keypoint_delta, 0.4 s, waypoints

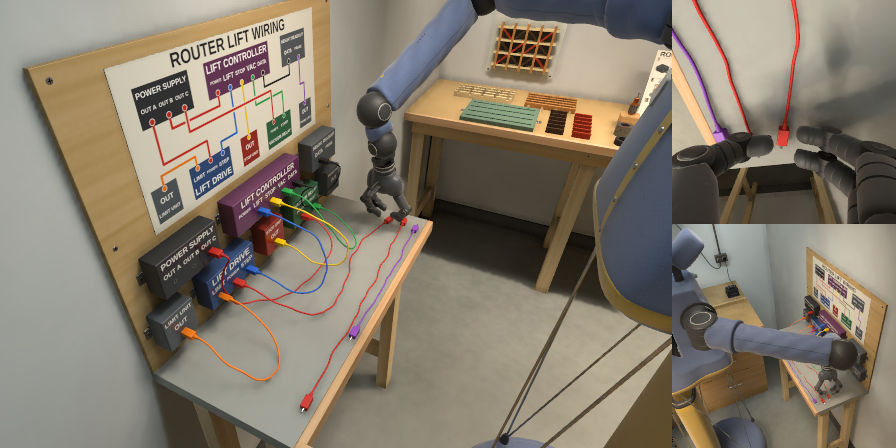R 155 737 1081, 13 98 17, -78 0 63, 24, tips 0 -24 159, 15 23 160, -15 23 160. Base. Camera 768, 0 58 81, 100 0 0

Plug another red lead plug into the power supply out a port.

R498528499503501497495501502t500500500i500500500m500500500 B500500500
